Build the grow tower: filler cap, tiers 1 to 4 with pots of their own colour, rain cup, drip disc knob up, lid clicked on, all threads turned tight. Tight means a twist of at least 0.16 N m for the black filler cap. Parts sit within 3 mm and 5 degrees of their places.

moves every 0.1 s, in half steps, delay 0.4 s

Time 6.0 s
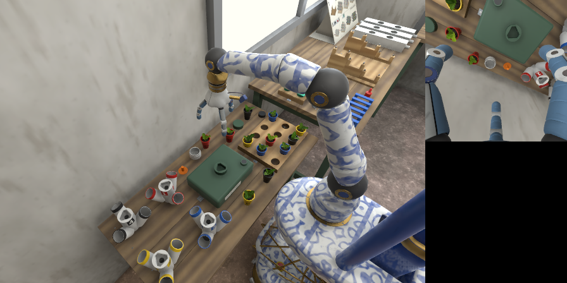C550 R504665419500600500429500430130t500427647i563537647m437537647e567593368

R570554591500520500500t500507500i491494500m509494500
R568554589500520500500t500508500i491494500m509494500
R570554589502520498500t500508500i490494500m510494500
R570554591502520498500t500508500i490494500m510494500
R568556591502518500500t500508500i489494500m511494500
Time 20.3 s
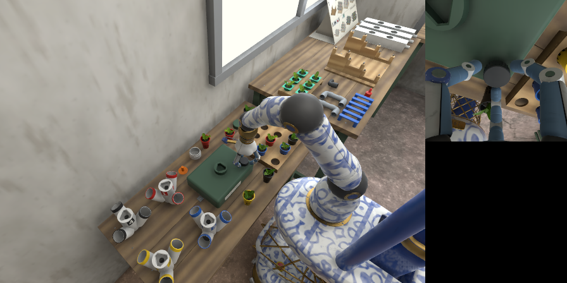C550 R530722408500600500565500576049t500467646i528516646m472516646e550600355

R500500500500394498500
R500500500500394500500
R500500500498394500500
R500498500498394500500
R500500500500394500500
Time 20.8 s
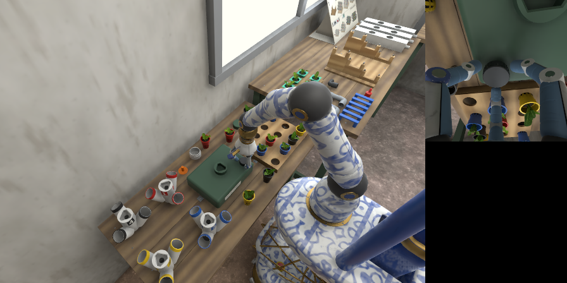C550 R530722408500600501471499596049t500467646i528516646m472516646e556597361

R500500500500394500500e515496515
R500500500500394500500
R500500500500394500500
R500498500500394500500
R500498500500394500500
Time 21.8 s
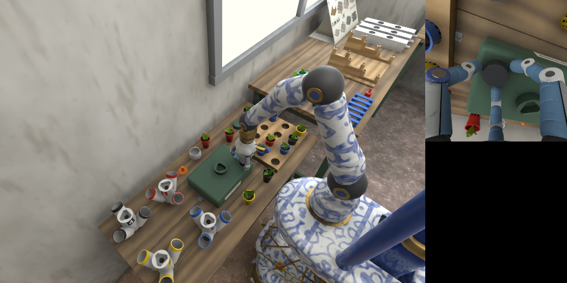C550 R530721408499600500425500434049t500467646i528516646m472516646e567595373

R500500500500394500500t500502500i498499500m502499500
R500500500502394500500t500504500i497498500m503498500
R500500500502402500500i497498500m503498500
R500500500500438500500t500504500i497498500m503498500
Rt500504500i496498500m503498500
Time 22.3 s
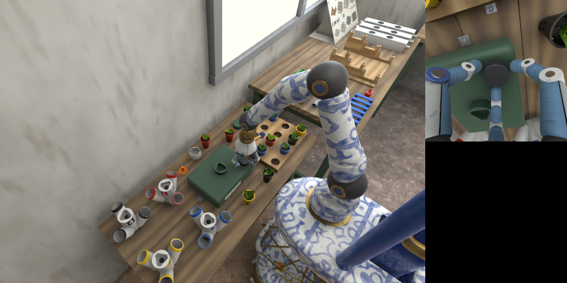C550 R530722408500600500516500401049t500467646i528516646m472516646e571595378

Ri501501500m503498500
Rt500504500m503498500
R500498500500500500500t500499500m504498500
Rt500507497i489493496m510495496
R500500500500508500500t500516493i478487490m519489490
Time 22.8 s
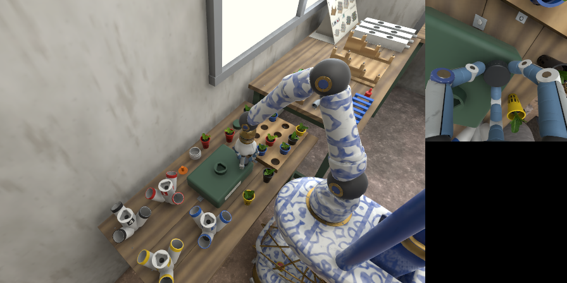C550 R530722408500600500567500426039t500474646i525515646m477513646e574595382

R500500500500546500500t500514494i482490492m517490491
R500500500500586500500t500514495i482490492m518490491
R500500498500604500500t500516493i479489490m520488489
R502500498500606500500t500518492i476487488m522487487
R502502498500608500500t500521490i473486486m524485485
R500502498500608500500t500522489i472486485m526485484
R500502498500608500500
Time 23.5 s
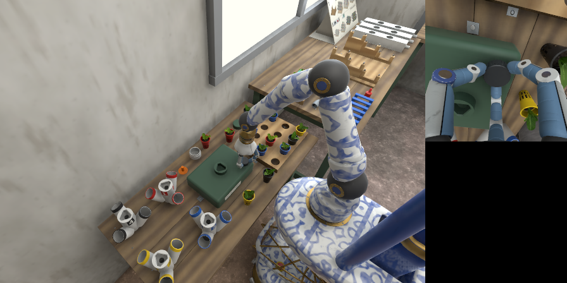C550 R530722408500600500539500408034t500475646i524513646m479512646e572595380

R500502498500608502500i473486485
R500502498500608502500
R500502498498606500500
R498502498498608500500
R498502498500608500500
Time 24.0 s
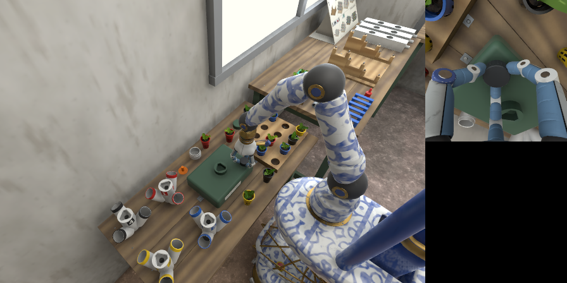C550 R530722408500600501443501418033t500475646i523512645m479511645e568595375

R498502498500608500500
R498502498500608500500
R498502498502608500500
R498502498502608500500
R498502498500608502500
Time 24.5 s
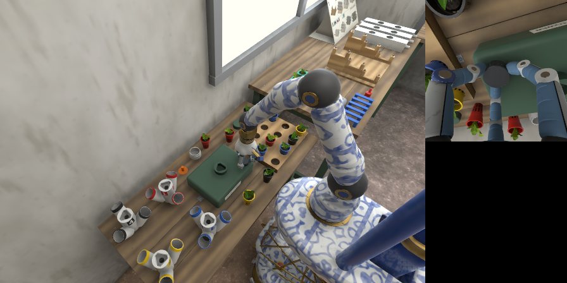C550 R530722408500600500400500505033t500476645i522512645m479511645e563595370

R498502500500606502500
R498502500500608500500
R496502500500608500500
R498502500502608500500
R498502500502608500500
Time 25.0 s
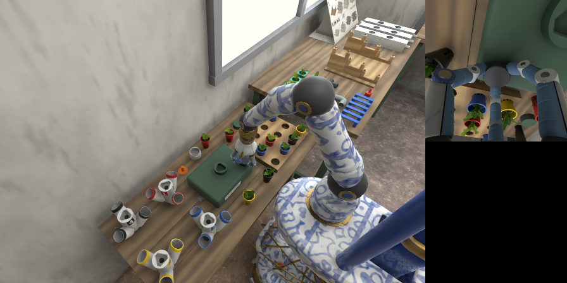C550 R531722408500600500452500588033t500476645i522513645m478511646e558596365

R498502500500608500500
R498502502500608500500
R500502502500608500500
R500502500500608500500
R500502500500608500500
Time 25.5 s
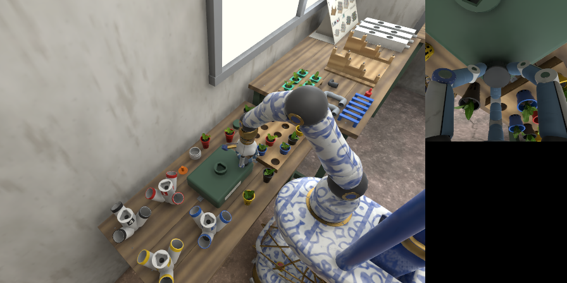C550 R530722408500600500548500588033t500476645i522513645m479511646e553599358

R500502500500608500500
R500502500500608500500
R502502500500608500500t500521491i474485485m526484484
R502502500500606500500
R502504500500606500500
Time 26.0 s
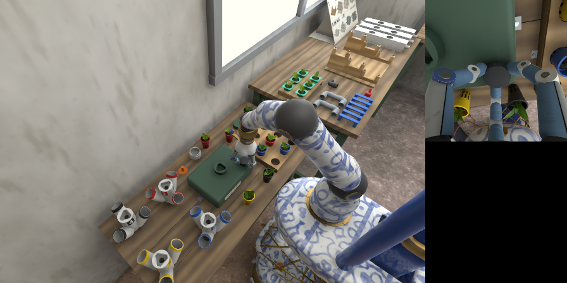C550 R530723408499600500600501505033t500476645i522513645m479512646e546603351

R500502500500608500500
R500502500500602500500
R502502500498562500500
R502502498498522500500
hold
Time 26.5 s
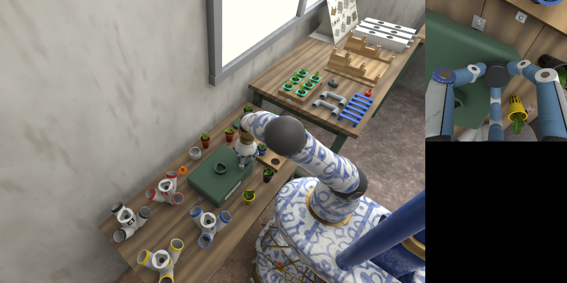C550 R530723408499600501558501418033t500476646i522513645m479511645e539609344

hold
R500500500500500500500
hold
hold
hold
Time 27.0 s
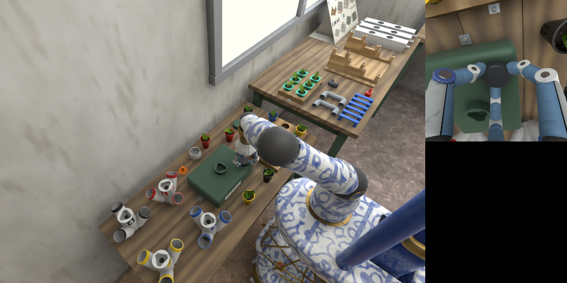C550 R530723408499600501512501401033t500476646i523512645m479511646e536613341

R500500500500498500500t500519491i477487488m522486487
R502502498500494500500t500508497i490494496m510494496
R502502498498490500500t500499500i500500501m500501500
R500502500498482498500t500499500i501500500m500501500
R500502500500448498500t500499500i502501500m500501500
R500502500500412500500t500499500i502501500m499501500
R500500500500396500500t500496500i504502500m497503500
R500500500500392500500t500495500i504502500m495505500
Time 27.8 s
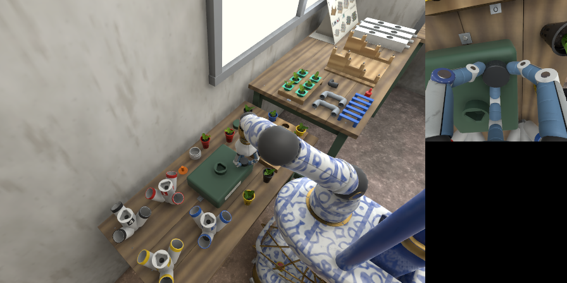C550 R530723408500600500520500402037t500473646i523513646m476511646e536613341

R500500498498394500500m496504500
R500500500498394500500
R500498500500394500500e524480524
R500498500500394500500
R500500500500392500500
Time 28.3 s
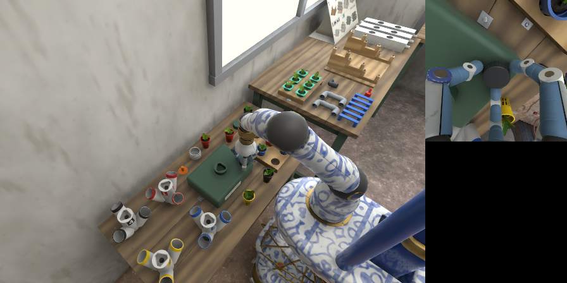C550 R530723408500600500585500448047t500468646i528516646m473515646e541607347

R500500502500394500500
R500498500500394500500
R500498500500394500500
R500500500498394500500
R500500500498394500500
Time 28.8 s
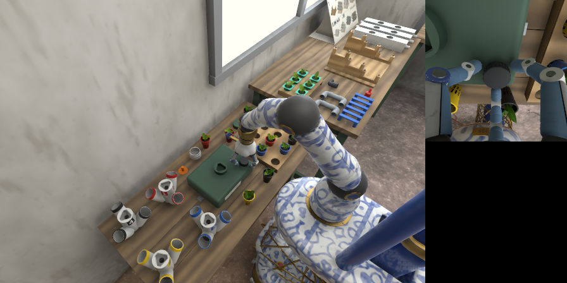C550 R530723408500600500590500544050t500467646i529516646m471516646e548601354

R500500500500394500500
R502500500500394500500
R500500500500394500500
R500500500500394500500e516496518
R500498500500394500500
